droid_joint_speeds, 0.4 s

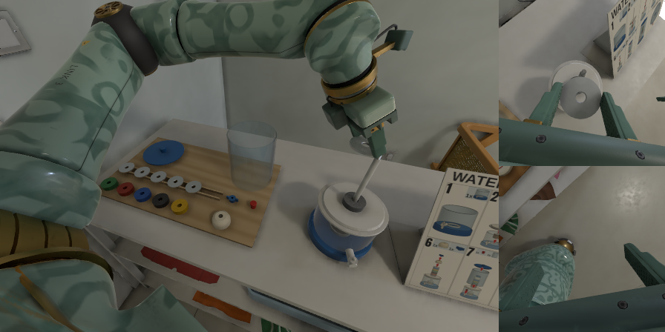R joints 21 79 -55 120 76 -72 74, 296 -386 736, 0 0 -100, -13 -99 0, 110. L joints 120 36 -93 109 -111 75 13, 525 57 1123, 42 -38 -82, -68 -74 0, 52. Torso joints 296. Base. Head 36 42. Camera 150 49 1337, 60 44 -67, 59 -81 0

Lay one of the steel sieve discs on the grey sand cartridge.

[0.00, 0.00, 0.00, 0.00, 0.00, 0.00, 0.01, 0.00, -0.07, -0.22, -0.01, -0.30, 0.00, -0.04, -0.07, 0.62, 0.000, 0.000, 0.000, 0.000, 0.00, 0.00]
